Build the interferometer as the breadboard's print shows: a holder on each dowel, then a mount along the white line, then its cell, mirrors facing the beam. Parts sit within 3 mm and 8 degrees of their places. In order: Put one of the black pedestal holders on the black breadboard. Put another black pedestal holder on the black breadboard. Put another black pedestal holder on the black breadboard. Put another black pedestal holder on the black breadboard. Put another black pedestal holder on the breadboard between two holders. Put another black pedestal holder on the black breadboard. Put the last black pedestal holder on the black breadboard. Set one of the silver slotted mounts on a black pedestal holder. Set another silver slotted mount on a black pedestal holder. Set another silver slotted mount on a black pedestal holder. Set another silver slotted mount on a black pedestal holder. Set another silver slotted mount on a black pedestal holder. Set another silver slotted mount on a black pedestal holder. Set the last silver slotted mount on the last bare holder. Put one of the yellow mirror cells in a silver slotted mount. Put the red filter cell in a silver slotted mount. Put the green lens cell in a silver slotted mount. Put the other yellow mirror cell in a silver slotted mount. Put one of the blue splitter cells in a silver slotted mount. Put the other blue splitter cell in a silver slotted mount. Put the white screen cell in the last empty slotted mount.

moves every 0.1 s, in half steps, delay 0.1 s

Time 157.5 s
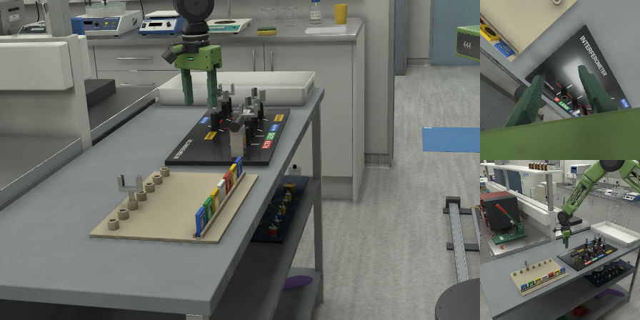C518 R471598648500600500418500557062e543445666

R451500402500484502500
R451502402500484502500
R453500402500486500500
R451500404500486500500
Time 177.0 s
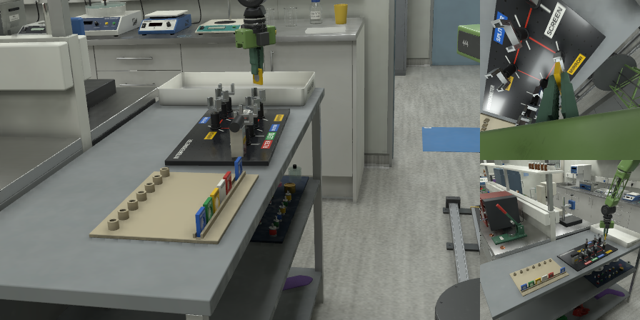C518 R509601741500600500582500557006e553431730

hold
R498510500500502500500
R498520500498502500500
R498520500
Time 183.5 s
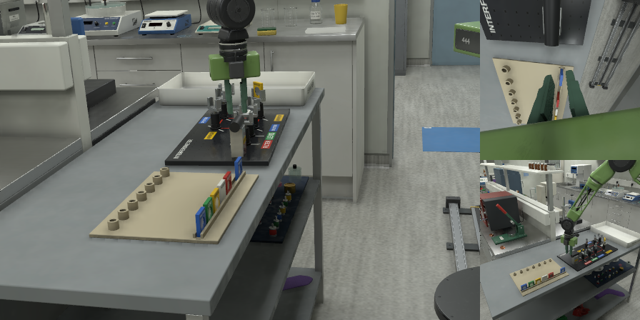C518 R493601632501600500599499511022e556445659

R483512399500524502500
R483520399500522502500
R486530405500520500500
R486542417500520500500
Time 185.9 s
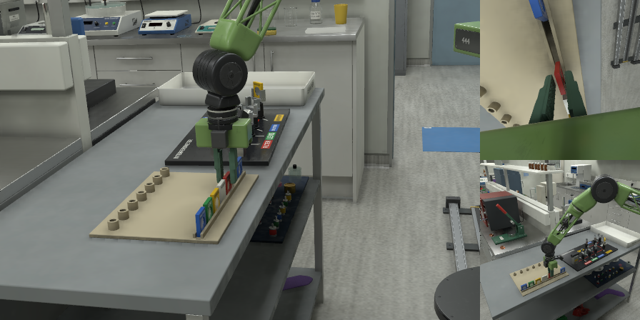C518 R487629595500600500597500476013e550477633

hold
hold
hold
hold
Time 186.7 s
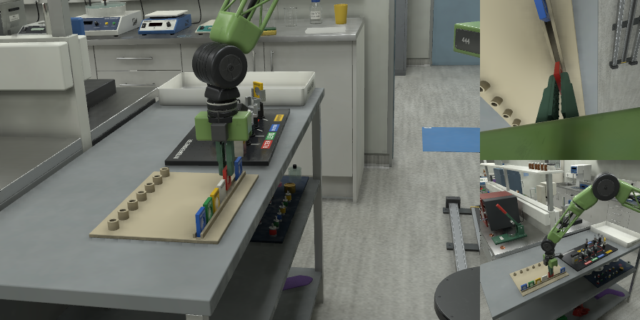C518 R487624595500600500598500479006e551474634

R503438518500470500500
R504434528500466500500
R504438540500464500500
R504446552500464500500
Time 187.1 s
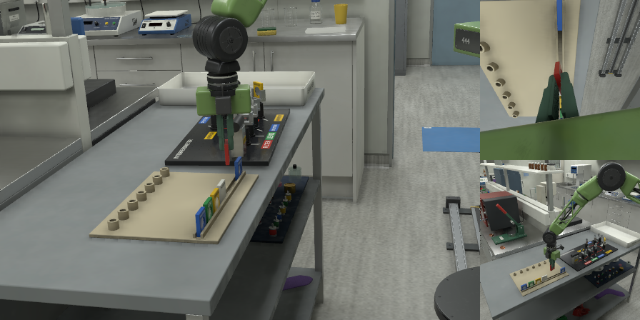C518 R488610599500600500600500503006e555463638

R507458562500464500500
R508466566500464500500
R508476570502464500500
R507482574502464498500
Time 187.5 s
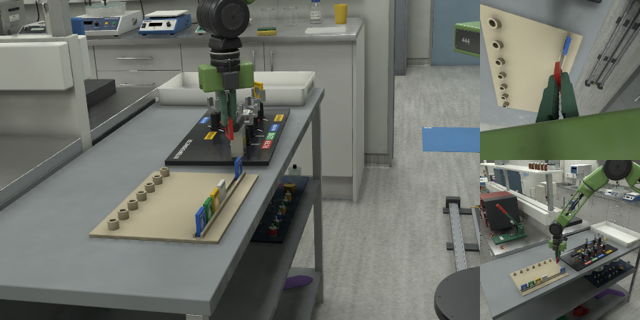C518 R489601613499600500595501530006e557452647

R509488573500464498500
R509492575500464500500
R509496575500464500500
R507498576500464500500
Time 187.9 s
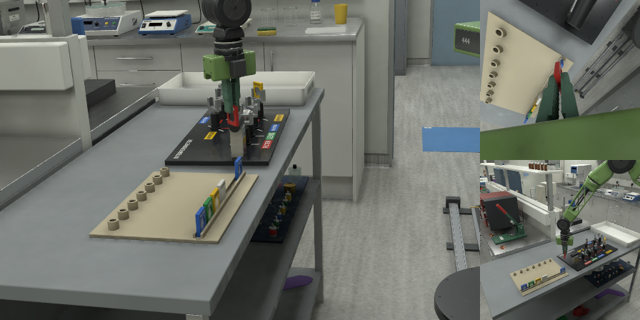C518 R491599629500600500583501555006e557445657

R507500576502464500500
R509500575502464500500
R509500573500464500500
R509500575500464500500
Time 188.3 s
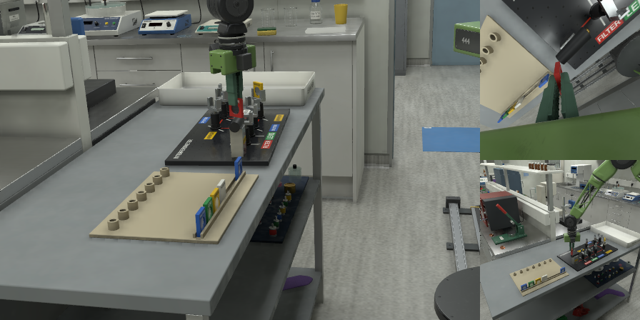C518 R493599646500600500565500576006e556441667

R509500575500464500500
R507502574500464500500
R509504573502466500500
R508504570502466500500
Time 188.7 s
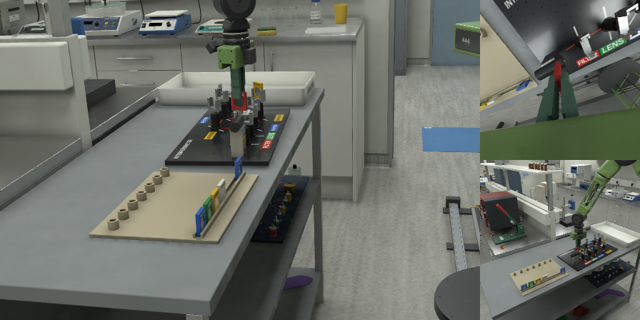C518 R495599662500600499542501591006e555438678

R507502560500470500500
R505504550500476500500
R505506536502484500500
R503506522502488500500
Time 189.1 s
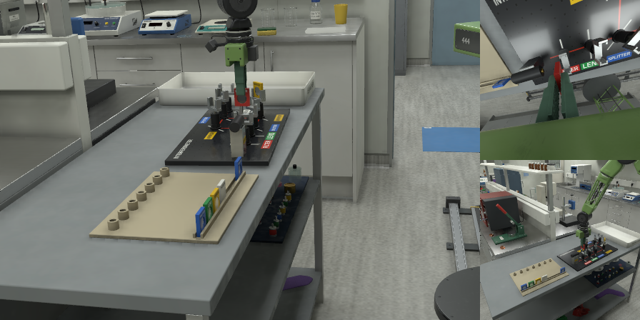C518 R497600675500600500522500598006e554437686

R500504512
hold
hold
hold
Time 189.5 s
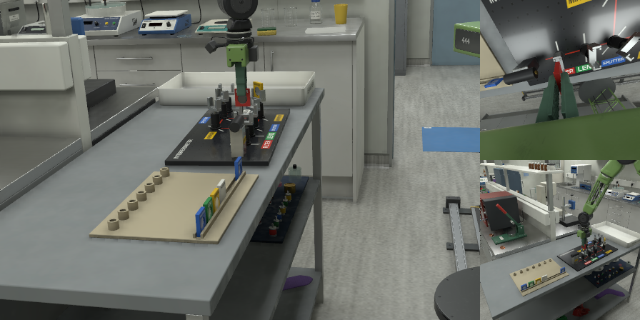C518 R497601677500600500518500598006e553437688

R500504498500502500500
R500510498502504500500
R500512498
R500512500
R500512500
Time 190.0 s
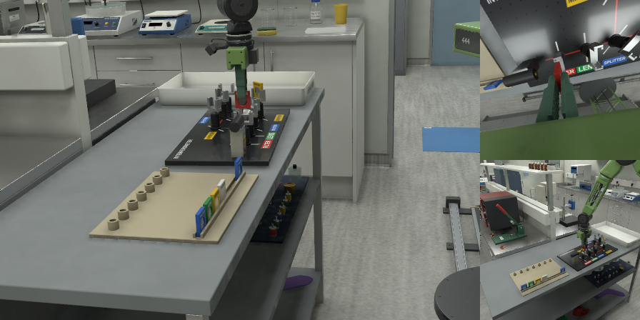C518 R497602677500600501520499598006e552438687

R500512500
R500510500
R500510500
R500514500
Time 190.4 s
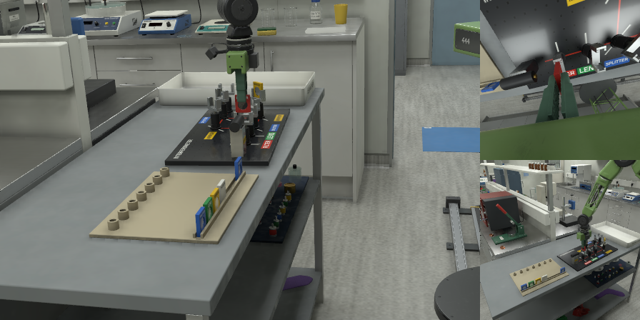C518 R497605677500600501520499598006e551440687

R500518500
R500520500
R500518500
R500514500
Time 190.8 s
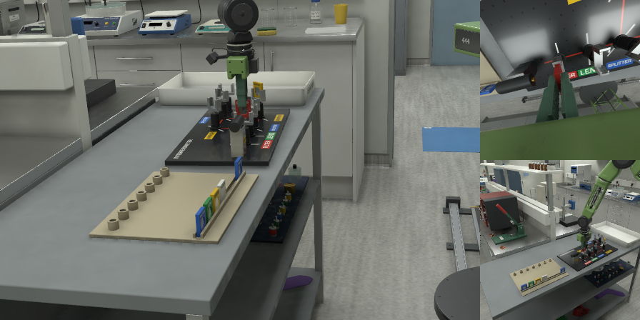C518 R497609677500600501520499598006e549443687

R500510500
hold
hold
hold
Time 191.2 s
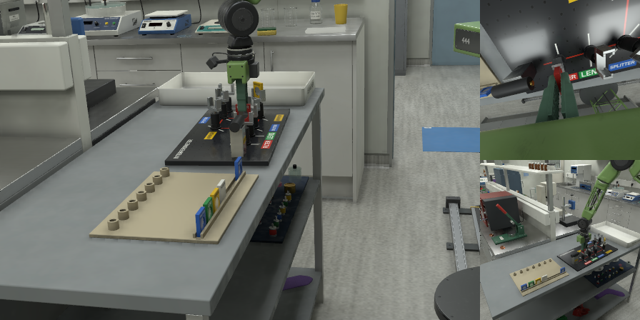C518 R497611677500600501520499598006e548444686

R500500500500500500515
hold
hold
hold
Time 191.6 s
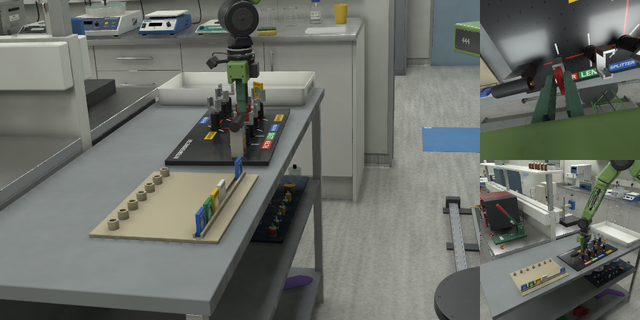C518 R497611677500600501520499598021e548445686

hold
hold
R500480500
R499460496500498500500
R498454470500488500500
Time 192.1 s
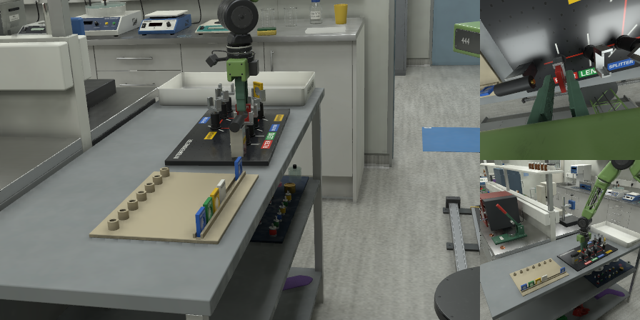C518 R497610677500600501520499598022e549443687

R491462441500476498500
R485474413500468498500
R485484397498464500500
R483494389498464500500
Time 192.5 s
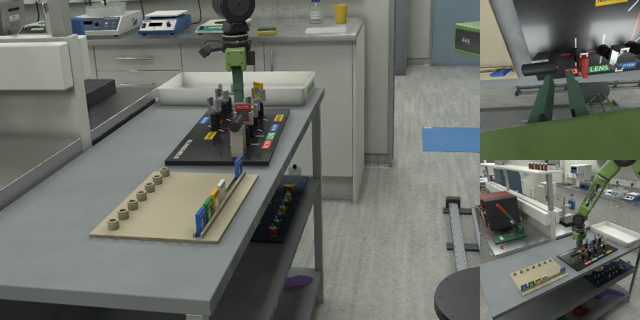C518 R495601662500600501501499600022e553439680

R483498389500464500500
R483498389500462500500
R483500389500462500500
R481502390500462500500
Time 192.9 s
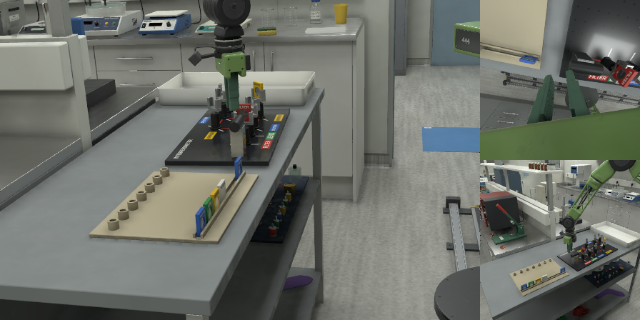C518 R491600638500600501473499596022e555443665

R481500390498462500500
R483500389498464500500
R483500389498464500500
R483500389498462500500
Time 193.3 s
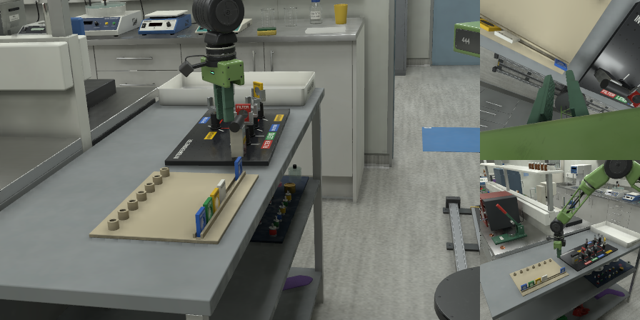C518 R487600613500600501447500585022e556451650

R483500389500462500500
R481502390500464502500
R483504389498464502500
R484508391498462500500
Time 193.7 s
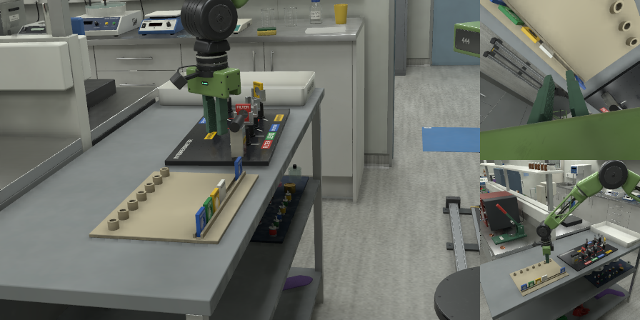C518 R483600589500600501425499566022e557461636

R484518393498462500500
R485534397500464500500
R486546409500466500500
R488558435498468500500
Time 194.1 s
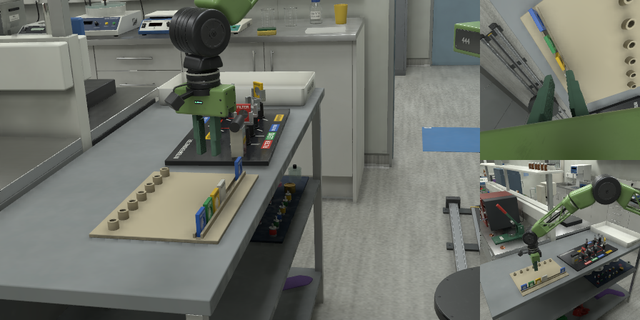C518 R479605566500600501409500543022e557476623

R492562459498474500500
R497552480498482502500
R499540492498486502500
R500520498
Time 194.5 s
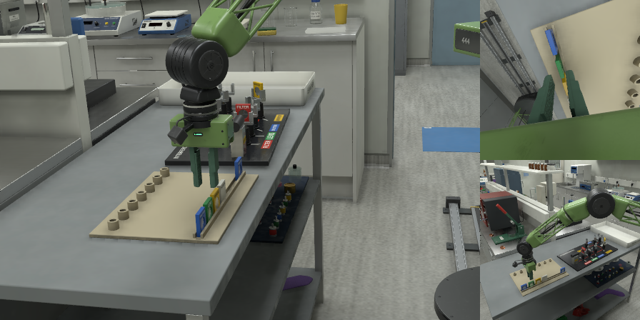C518 R478617558500600500403500526022e556491616

hold
R500500500500500500500
hold
R498502502
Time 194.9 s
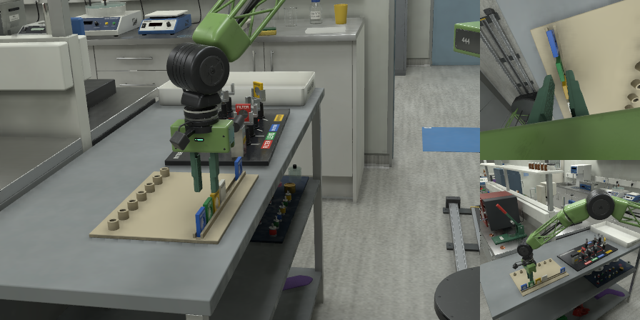C518 R478619558500600500403500524022e555493616

R500514502
R500528502
R500536500
R500534500
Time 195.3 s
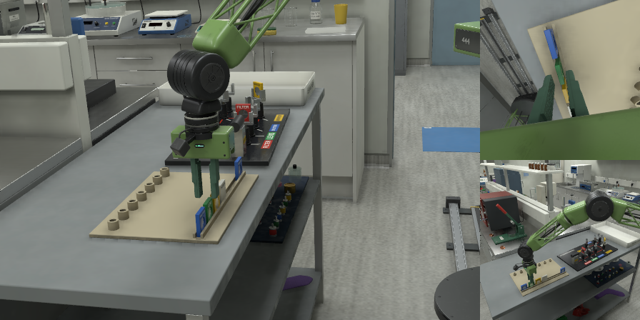C518 R478623558500600500403500524022e555495616

R500528500
R500522500
hold
hold
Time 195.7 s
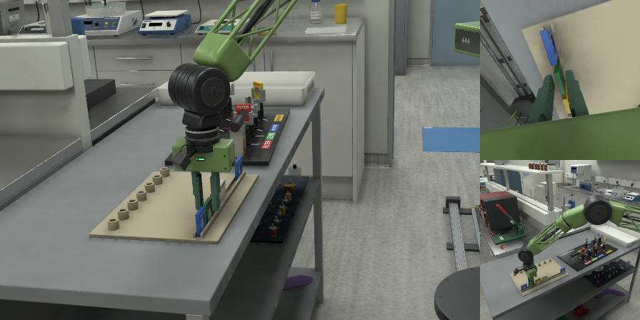C518 R478629558500600500403500524022e554499615

R500498500500502500478
hold
hold
hold
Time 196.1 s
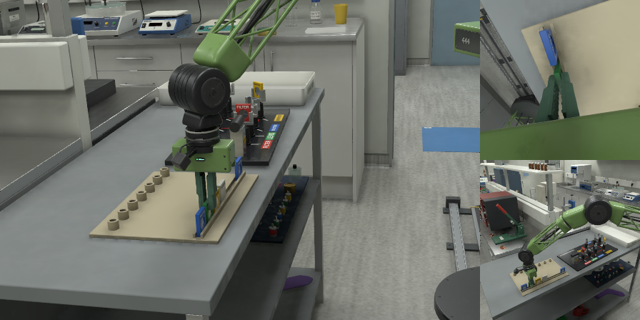C518 R478629558500600500403500525008e554499615

hold
hold
hold
hold
R500480500
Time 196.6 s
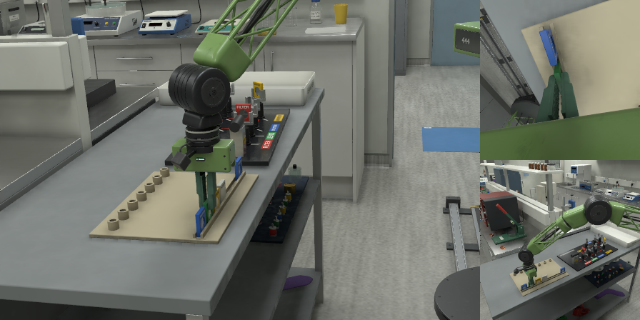C518 R478629558500600500403500525006e554499615

R500456500500504500500
R501432506500514500500
R504422514500522498500
R505412534500526498500
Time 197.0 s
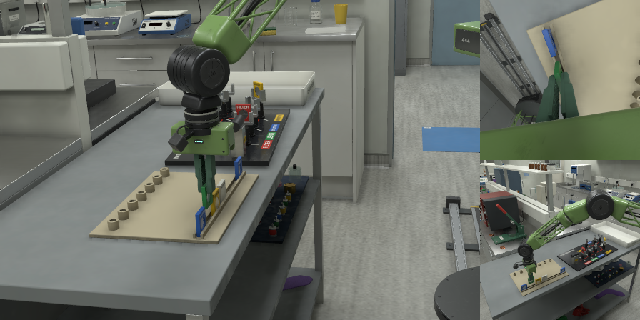C518 R478618559500600500405500531006e555493616

R508410551500528500500
R513424573500530500500
R516442591502530500500
R515464603502530498500
